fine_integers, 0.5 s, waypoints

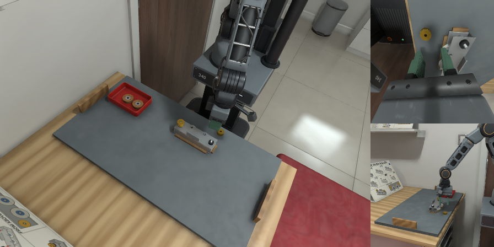R 407 125 86, 1 -1 -100, 97 24 1, 37. Camera 948 244 726, -57 -25 -78, -52 84 12
40667,12513,8623,19304,24640,-4,3726

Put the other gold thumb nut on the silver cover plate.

39002,15075,5179,12766,28629,54,3726
